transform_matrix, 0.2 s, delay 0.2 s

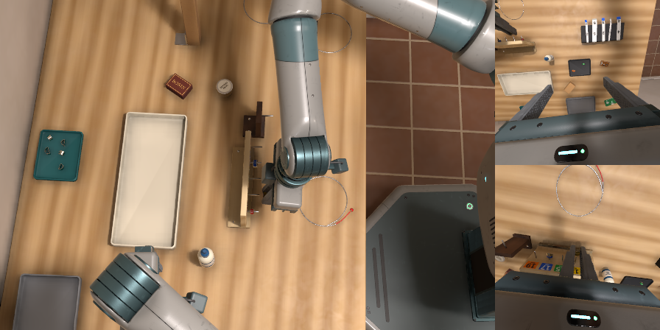R 526 -84 838, 21 -2 -98, 8 100 0, 12. L 728 169 1055, 0 0 -100, 0 100 0, 128. Camera 582 292 2162, -1 -32 -95, -100 2 0
right matrix: -0.975 0.076 0.208 0.526 0.074 0.997 -0.018 -0.084 -0.208 -0.002 -0.978 0.838; gripper: 0.012
left matrix: -1.000 0.000 -0.002 0.728 0.000 1.000 0.001 0.169 0.002 0.001 -1.000 1.055; gripper: 0.128

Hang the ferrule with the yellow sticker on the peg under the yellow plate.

right matrix: -0.975 0.076 0.208 0.541 0.074 0.997 -0.017 -0.085 -0.209 -0.001 -0.978 0.835; gripper: 0.010
left matrix: -1.000 0.000 -0.001 0.728 0.000 1.000 0.001 0.169 0.001 0.001 -1.000 1.055
